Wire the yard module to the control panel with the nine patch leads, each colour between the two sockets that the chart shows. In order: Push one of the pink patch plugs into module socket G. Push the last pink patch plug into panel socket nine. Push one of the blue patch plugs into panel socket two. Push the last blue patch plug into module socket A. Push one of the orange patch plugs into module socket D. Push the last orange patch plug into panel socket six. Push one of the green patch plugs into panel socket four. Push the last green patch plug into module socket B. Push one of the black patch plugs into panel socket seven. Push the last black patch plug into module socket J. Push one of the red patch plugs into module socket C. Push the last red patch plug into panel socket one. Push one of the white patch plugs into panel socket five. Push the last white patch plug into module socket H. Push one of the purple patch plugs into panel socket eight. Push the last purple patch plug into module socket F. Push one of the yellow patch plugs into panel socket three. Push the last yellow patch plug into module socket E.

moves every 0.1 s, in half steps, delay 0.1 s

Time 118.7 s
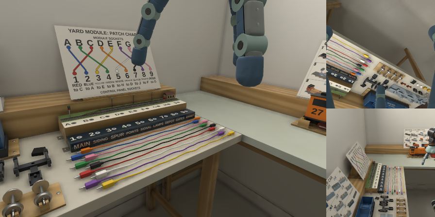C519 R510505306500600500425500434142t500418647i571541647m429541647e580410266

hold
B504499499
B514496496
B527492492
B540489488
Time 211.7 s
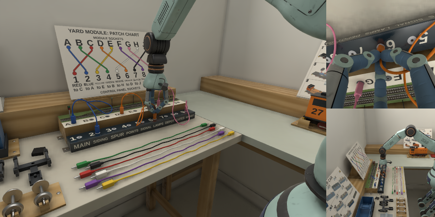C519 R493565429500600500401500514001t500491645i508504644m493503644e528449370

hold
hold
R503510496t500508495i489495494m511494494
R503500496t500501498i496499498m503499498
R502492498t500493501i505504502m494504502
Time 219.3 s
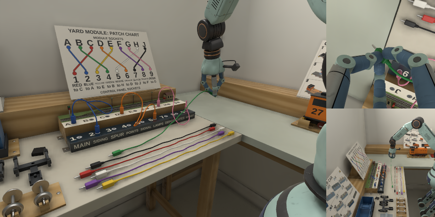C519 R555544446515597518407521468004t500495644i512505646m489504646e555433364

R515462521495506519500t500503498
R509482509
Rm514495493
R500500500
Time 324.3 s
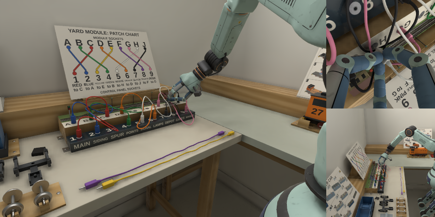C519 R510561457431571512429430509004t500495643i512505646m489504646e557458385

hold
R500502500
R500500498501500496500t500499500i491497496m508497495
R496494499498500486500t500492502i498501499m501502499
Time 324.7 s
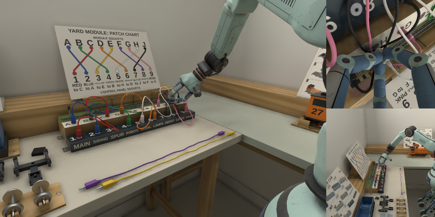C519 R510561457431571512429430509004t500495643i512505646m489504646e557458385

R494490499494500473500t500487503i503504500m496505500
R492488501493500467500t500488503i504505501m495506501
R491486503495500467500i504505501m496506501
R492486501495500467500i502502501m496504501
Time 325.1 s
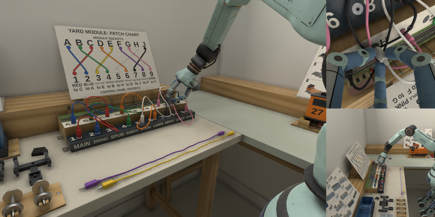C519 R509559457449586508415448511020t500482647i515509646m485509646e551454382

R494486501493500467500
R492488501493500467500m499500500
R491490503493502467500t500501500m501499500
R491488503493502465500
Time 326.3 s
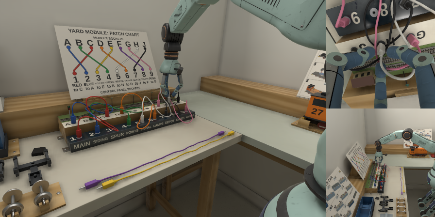C519 R508555457500600500401500514021t500482647i516510647m484510647e537461382

R500500498513488496500t500487500i511506500m489506500
R500500498519482493500
R502500498522480489500
R502498500526478490500
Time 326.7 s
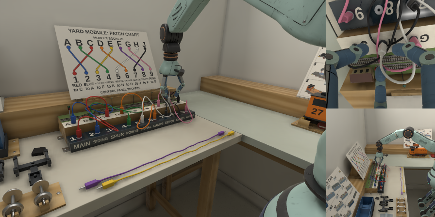C519 R508555457503599511400503504043t500470647i525515647m475515647e536456379

R500498498526476490500
R503500496526476490500
R502500498526476490500
R502500498526476490500
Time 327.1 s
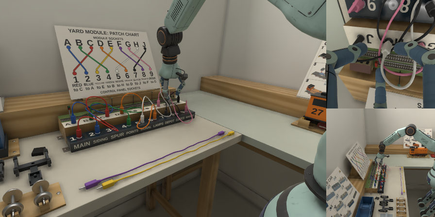C519 R509555458507594533402512485047t500469647i527516647m473516647e535447371

R502500498526478490500
R502502498526478490500
R502502500526476490500
R502506498524478490500
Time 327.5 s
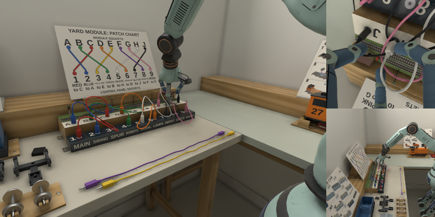C519 R510555458506586550406522473047t500469647i527516647m473516647e535444368

R502510498522480491500
R500522500513486496500
R500532500
R502522500
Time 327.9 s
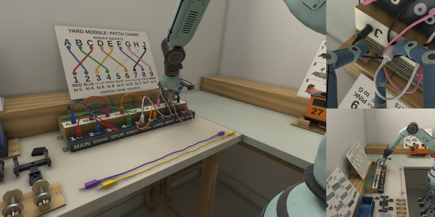C519 R510558458503579561411530465047t500469647i527516647m473516647e534443368

R500508500
R494500501
R488500500
R484500502
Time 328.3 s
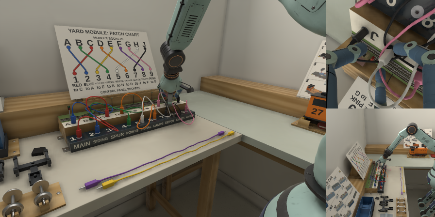C519 R509560458503579561411530465046t500469647i526515647m473516647e533445369

R483500505
R484500510
R486500512
R488500514i500502500
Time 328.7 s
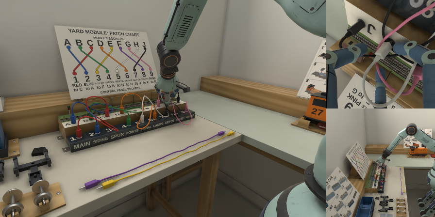C519 R506560459503579561411530465046t500469647i527514647m473516647e532446369

R489502517
R491500519502500500500
R493500519i500502500
R495500521
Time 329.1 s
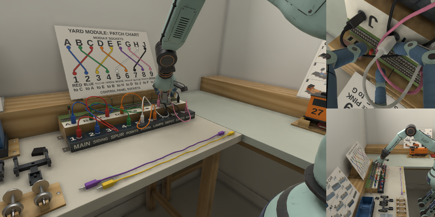C519 R504560463503579561411530465047t500468647i527515646m473516647e531449371

R497502520t500501500i500502500
R498500514
R497498506
R498480498
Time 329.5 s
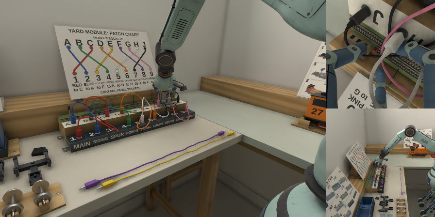C519 R503560466503579561411530466047t500468647i527516646m473516647e531450372

R501464492498502500500t500506500i496498501m505497500
R505470493490510502500i492495501
R505486495481518507500t500506500i496497500m505497500
R503494496476522509500t500506500i495497500m505497500
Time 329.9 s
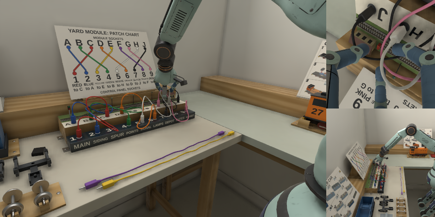C519 R504555464505584555408525470036t500474647i522513647m477513647e532447370

R503498494474524510500t500505498i495497498m505497498
R505498491474524510500t500509497i490494496m510494496
R507498491474524510500t500510496i487492494m513493494
R507500491474522510500t500499501i502501501m498501501
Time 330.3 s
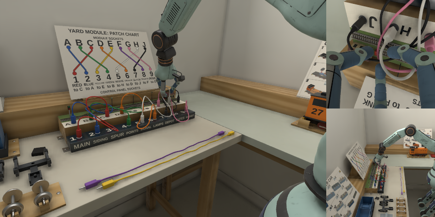C519 R505554462507592539403516482020t500481645i515509645m484509644e533449372

R507500491474522510500m494504503
R505500495483514505500t500494503i509506504m492505504
Rt500498501i504502502m497502502
Rt500499500i501501500
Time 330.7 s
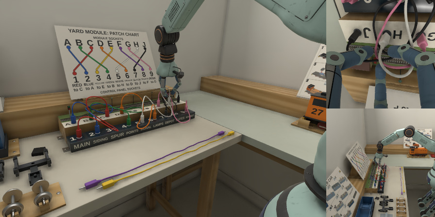C519 R506554460506597524401508493028t500478647i519511647m481511647e534453375

Rm501500500
R500500498496504501500
R502500498491508503500
R505500497487512506500
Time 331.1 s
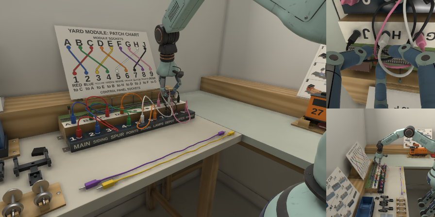C519 R506554460506597522400508495028t500478646i519511646m481511647e534453376

R505500495483516507500
R505498495481518507500
R505500493481518507500
R503502494483516507500
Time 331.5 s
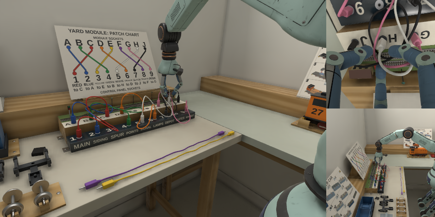C519 R507554458503600507400502508028t500478646i519511646m481511647e536458380

R503500496485514506500t500502500i499499500m503498499
R502502498491508505500t500505500i496498500m505497499
R502506498
Rt500505500i496498500m504497500
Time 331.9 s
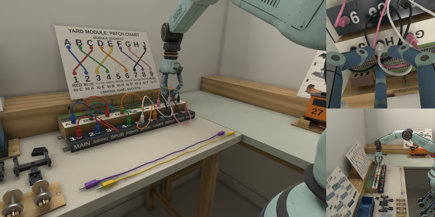C519 R508555457500600500401500514023t500481647i518510646m484510646e537461382

Rt500501500i498499500m501499500
Rt500504499i495497498m505497498
R500502500t500505500i496498500m505498500
Ri496498500m504498500
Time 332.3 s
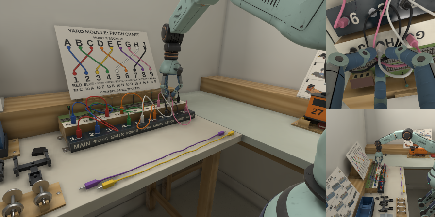C519 R508555457500600500401500514015t500485646i514508646m487507646e537461382

Rt500503501i497499501m503498501
Rt500501499i498499499m502499499
Rt500506497i492496496m509495496
Rt500511495i486492492m515492492
R500502500t500513493i484491490m518490489
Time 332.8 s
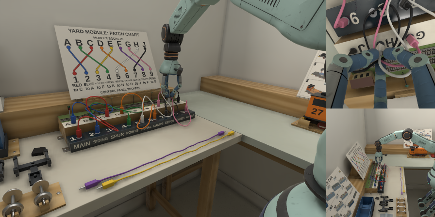C519 R508555457500600500401500514008t500489646i511506646m489506647e537461382

Rt500512494m516491490
R500506500t500509496i489495494m512493493
R500510500t500504498i495498497m506496496
R500516500i496498498m506496497
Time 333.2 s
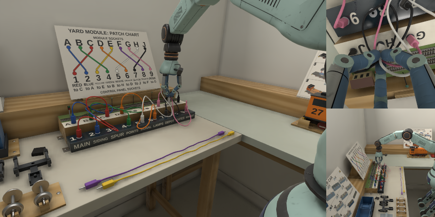C519 R508556457500600500401500514003t500491646i509504645m492505646e537461382

R500520498t500505498i494497497m507496496
R500524498t500506497i493496496m509495495
R500526500t500507497i492496497m510494495
R500526500t500508496i491495496m511494494
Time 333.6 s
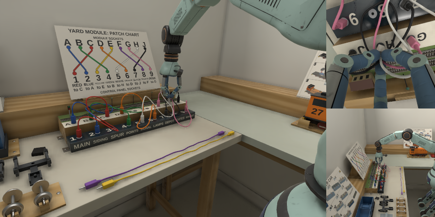C519 R508557457499600500401499514004t500491646i509505644m491505646e537462382

R500526500t500509496i490495496m512493494
R500520500t500510495i490494495m514494492
Ri489494495m516494492
Rt500511494i488493494m517493490
